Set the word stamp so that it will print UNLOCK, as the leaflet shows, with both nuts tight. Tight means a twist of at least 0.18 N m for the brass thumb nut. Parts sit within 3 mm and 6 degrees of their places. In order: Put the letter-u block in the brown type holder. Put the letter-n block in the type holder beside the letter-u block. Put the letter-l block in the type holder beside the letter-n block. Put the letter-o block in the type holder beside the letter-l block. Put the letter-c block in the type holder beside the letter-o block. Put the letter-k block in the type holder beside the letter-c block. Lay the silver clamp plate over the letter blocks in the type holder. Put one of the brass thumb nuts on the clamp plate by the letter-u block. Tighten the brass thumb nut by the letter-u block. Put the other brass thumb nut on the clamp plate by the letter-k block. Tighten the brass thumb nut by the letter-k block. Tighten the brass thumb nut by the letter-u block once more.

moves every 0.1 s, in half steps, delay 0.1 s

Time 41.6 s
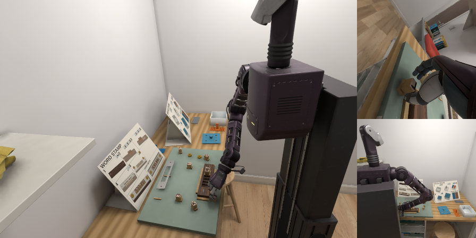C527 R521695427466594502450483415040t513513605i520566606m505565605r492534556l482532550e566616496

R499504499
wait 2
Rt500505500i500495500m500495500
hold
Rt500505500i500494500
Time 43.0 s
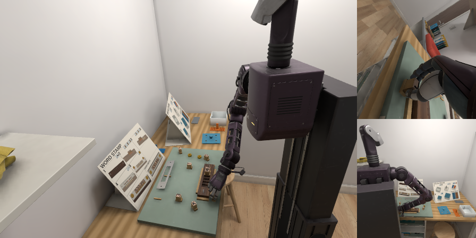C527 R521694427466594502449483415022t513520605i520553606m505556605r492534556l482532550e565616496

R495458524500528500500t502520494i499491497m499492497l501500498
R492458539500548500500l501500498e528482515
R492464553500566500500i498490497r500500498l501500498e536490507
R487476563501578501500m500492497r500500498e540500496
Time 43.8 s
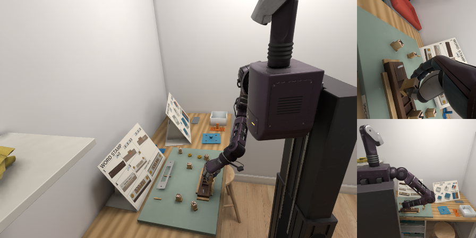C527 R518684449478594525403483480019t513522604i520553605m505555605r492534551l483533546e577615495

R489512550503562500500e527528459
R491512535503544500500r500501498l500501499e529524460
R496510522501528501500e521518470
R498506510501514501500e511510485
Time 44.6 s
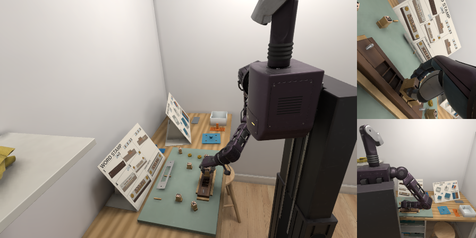C527 R516687460491594532404483522019t513522604i520553605m505555605r492535548l482534544e583620487

R494506500499510496500e505510485
R493510504496518493500e510518469
R494514503497516494500e514516468
R497514500e512510478
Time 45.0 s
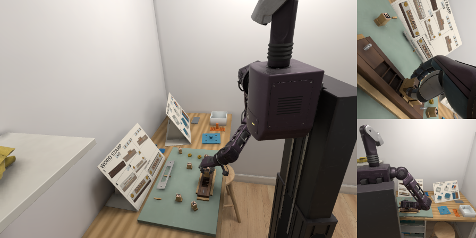C527 R516688460496595531405486530019t514522604i520554606m505555605r491535548l482535543e585623483

R499514499e511506482
R500514497e509506486
R501514499e506504489
R500514497
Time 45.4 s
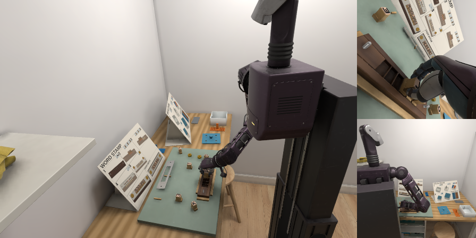C527 R516691460497595532406486531019t512523604i519554606m505555605r491535548l482535543e586624480

hold
hold
hold
hold
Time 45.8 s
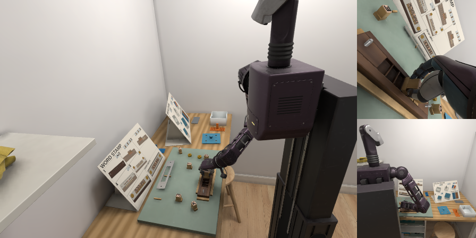C527 R516692461497595532406486531019t511523604i519553606m505555605r491535548l482535543e586624479

R499494496
R499486496
R499478499
R499476499e513496502
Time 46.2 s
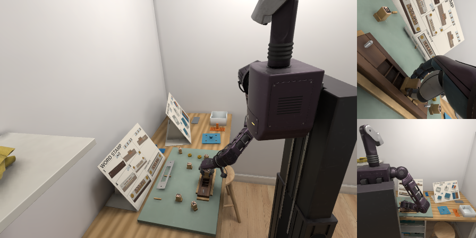C527 R516690460497595532406486531019t513522604i519554606m505554605r491535548l482535543e587624480

Re511498498
R500494497
R499498499
hold
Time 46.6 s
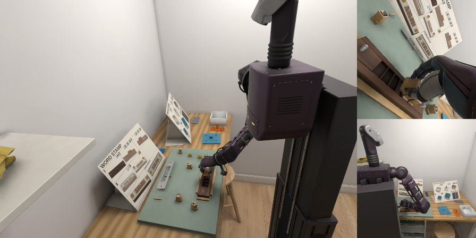C527 R516687460497595532406486531019t513522604i519554606m505554605r491535548l482535543e588623480

hold
hold
R496510498519494488500e497516473
R493520498535488479500e497528446
R494522497529490484500e500524449
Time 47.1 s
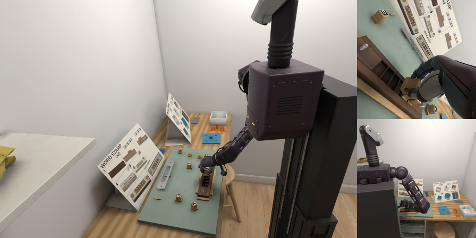C527 R516689461500592539404489527019t513522604i519554606m505554605r491535548l482535543e588626474

R499518496e504510472
R501516499e504504486
R500516500
R501518501
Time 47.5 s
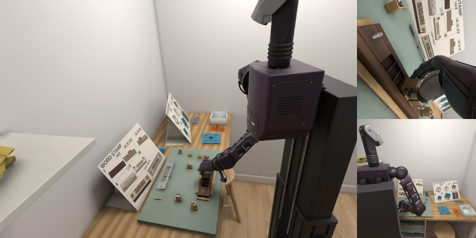C527 R515692460503588547403490523019t513522604i519554606m505554604r491535548l482535543e588628470

R500518500
Rt501518494r500501499
hold
hold
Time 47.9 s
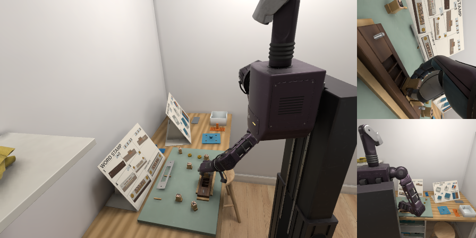C527 R515692460502588548403490523019t512522604i519553605m505553604r491536547l482535543e588628470

R501506501
R503496503e512498495
R501488501e517498492
R500482500e516498491
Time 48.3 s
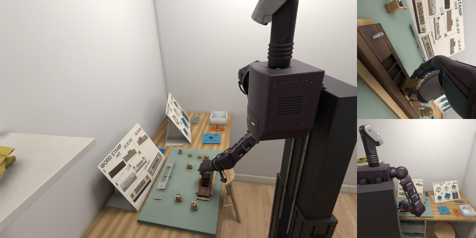C527 R515691461503588547403491523019t512522604i519553605m505554604r491536547l482535543e590628469

R500484497e509498495
hold
hold
hold
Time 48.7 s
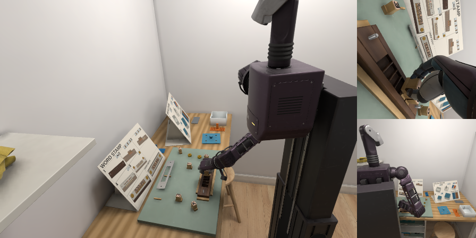C527 R515689461503588547403491523019t512522604i519553605m505554604r491536547l482535543e591628468

hold
R499500499
R499502496499502499500
R499504493496506496500e501506483
R499508493495506494500
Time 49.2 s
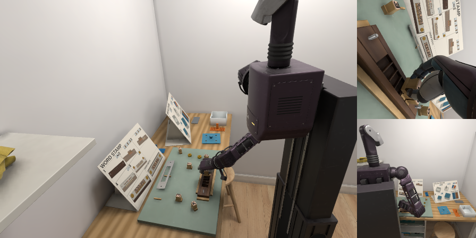C527 R515689461504588546403492524019t512522604i519553605m505554604r491536547l482535543e591628467

R499512496e505506476
R499514499e504504480
R499516499
R499514499
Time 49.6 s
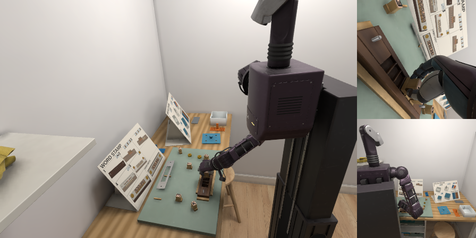C527 R515692460507589544404494526019t512522604i519553605m505554604r491536547l482535543e591629463

R499512499
R499506499500502500500
hold
hold
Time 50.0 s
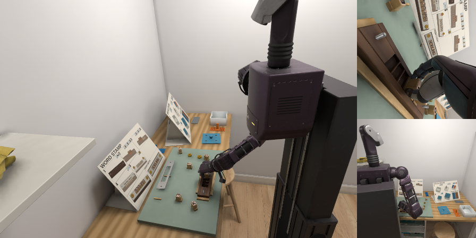C527 R515694460507589544404494527019t512522604i519553605m505554604r491536547l482535543e591629463

Rt502514497i499492498m500495498
Rt501505499i500497499m500498499
R500500497500498500500t500499500i500501500m500501500
Rt500497500i500503500m500503500
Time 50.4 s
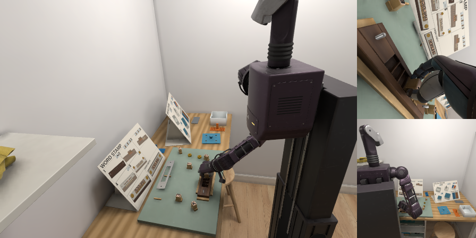C527 R515694460507589544404494527020t512521604i519554606m506554605r491536547l482535543e591629463

R499492499t500495500i500505500m500505500
R499482499t500490500i500512499m500511500r500499504l500500501
R499462501500502500500t500493500i500510500m500509501r500499503l500499505
R500448506496504501500t500496500r500498506l500499504e521490502
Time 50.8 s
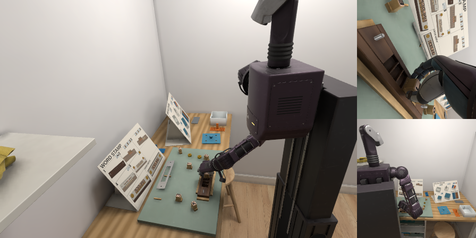C527 R515691460507589544404494526035t512514604i520562605m506562605r491535549l482535544e592629464

R505438520488508505500i500501500r500500503l500499502e534484504
R510440537483512510500t501501500r500501503l500500501e539476522
R515450564472520517500r500500502l500500501e543462547
R518466589462528524500r500500502
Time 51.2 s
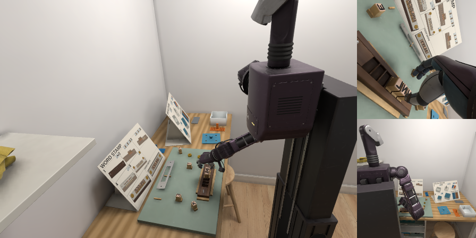C527 R517679465505594535406492533040t512513604i519565605m506566606r492535553l482534547e600624468

R523482606453534532500l500500501
R527494616450538540500r500500501l500500501
R530500619451540544500r500499501
R530504613455538543500l501500501
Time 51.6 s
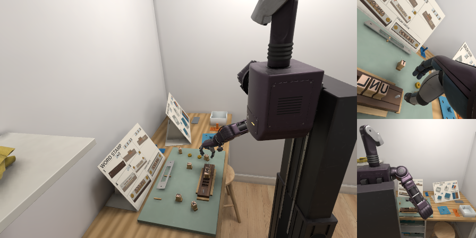C527 R522676487486599503420487559040t513513604i519565605m506566606r492535555l481534548e611611478

R527516595466534539500
R520528576473528533500
R512536549483520523500
R506538527491512514500l500499501
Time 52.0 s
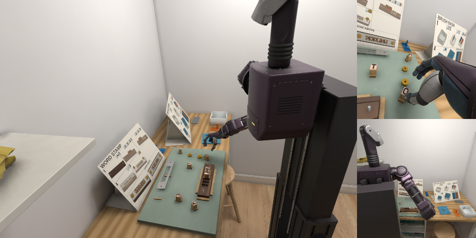C527 R526680505460590486439485578040t513513604i519565605m506566606r492534555l482534549e613610476

R502532511495506507500
R501524504
hold
hold
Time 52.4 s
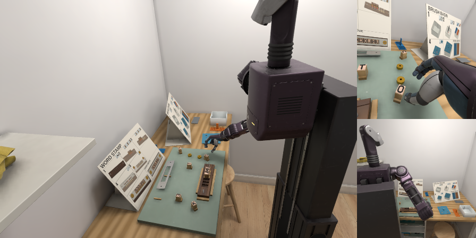C527 R527686508455588484443485581040t513513604i519565605m506566606r492534555l482533550e611613474

hold
hold
R496500498
hold
hold
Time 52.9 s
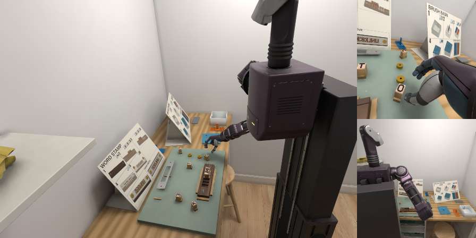C527 R527686508455588484443485581040t513513604i519565605m506566606r492534555l482533550e610613474

hold
R492510494
R485524489500496500500
R481536485
R480540483500496500500
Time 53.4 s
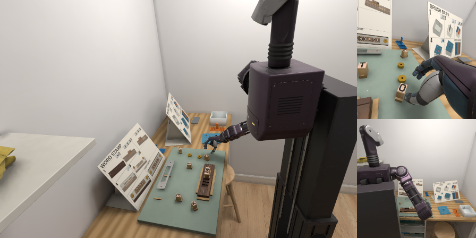C527 R525689507455588484442485580040t513513604i519565605m506566606r492534555l482533550e607616473

R482534484
R488524487
R493512493
hold
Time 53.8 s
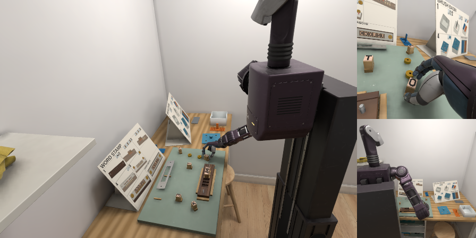C527 R522695504455588483441485579040t513513604i519565605m506566606r492534555l482533550e603620471

hold
R499500499
hold
Rt500505500i500495500m500494500
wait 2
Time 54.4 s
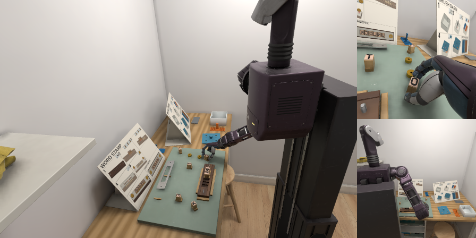C527 R522696504455588483441485579035t513515604i520563605m506563606r492534555l482533550e603620471

Rt500504500i500495500m500494500
Rt500503500m500494500
Rt500504500i500495500m500494500
Rt500504500i500495500m500494500
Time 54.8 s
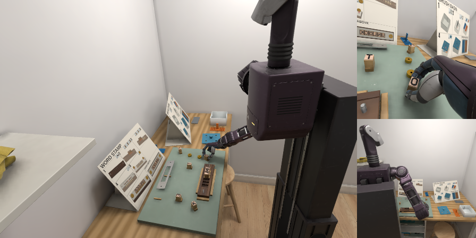C527 R522696504455588483441485579024t513520604i519557605m506556606r492534555l482533550e603620471

Rt500504500i500495500m500494500
R499494499t500501500i500499500m500498499
R499488499t500508498i500497499m499496498r500500499l500500499
R499472499t501516495i499495498m499494496r500500497l501500498
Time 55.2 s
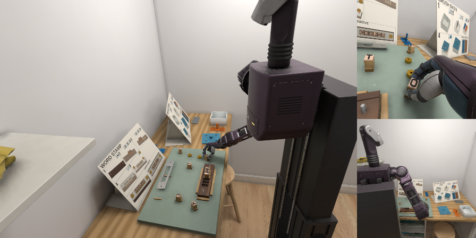C527 R522695504455588483441485579022t513520605i520555606m506553606r492534555l482533550e604620471

R499454499t501520494i499493497m499492496
R499436499l501501498
R497420497i499491498m500490497r500500498l501500498
R496414490501498501500i499491498r500500498e534450531
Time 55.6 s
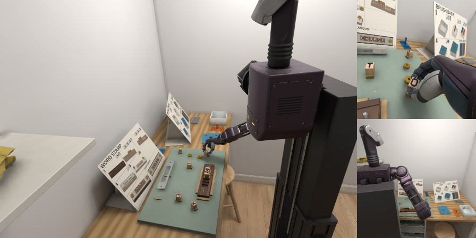C527 R522685504455588483441485579019t513522604i519554605m505553605r492534553l483533548e610613475

R494418478501494501500m500490496r500500498l500500498e531450531
R492434459500486500500e523458525
R488452436500478500500r500500498l500500498e515470519
R484470411500470500500
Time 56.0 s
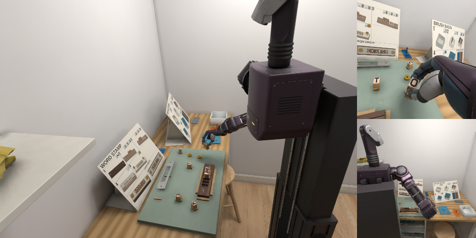C527 R521669498456588481436484575019t513522604i519554605m506553605r492534551l482533546e615605480

R481488393500464500500
R480496380500460500500r500501498l500501499
R479500376499458501500
R480506386497460500500
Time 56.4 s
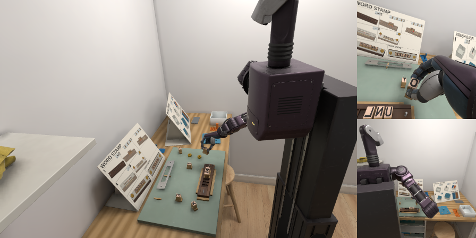C527 R518666476462588471419484557019t513522604i519554605m506553605r492534549l482533544e614605481

R482514400499466499500
R487526423500474500500
R490538447500482500500
R494550470500488500500
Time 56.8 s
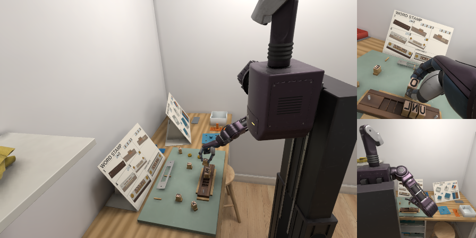C527 R515670458469588463409484538019t513522604i519554605m506553605r492534548l482534544e608610482

R496558487
R497560494
R499552499
R500542497
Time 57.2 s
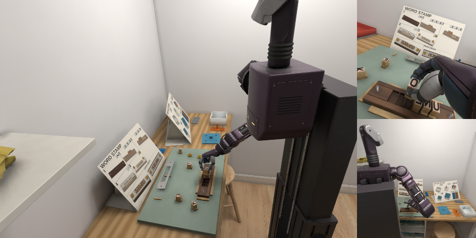C527 R514682455471588462408484535019t513522604i519554605m506553605r492534548l482534544e605616477

R499528499
R499516499
hold
hold
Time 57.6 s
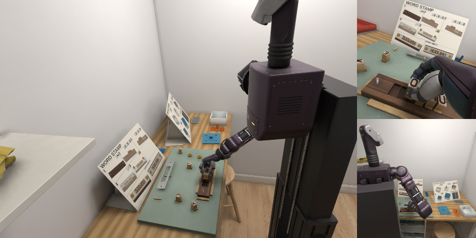C527 R515687455471588462408484535019t513522604i519554605m506553605r492534548l482534544e604617476

hold
R496504504496490496500
R494508508495482491500
R494512508496484493500
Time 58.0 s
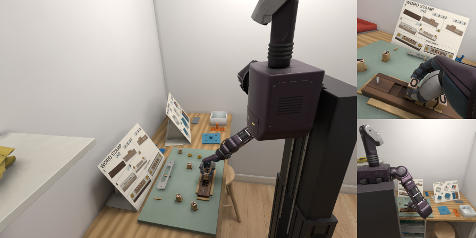C527 R514687455474588460406486531019t513522604i519554605m506553605r492534548l482534544e600616483

R497514503t502519494m499491496r500501499l500501499
R500514497
R499514496
R499512499
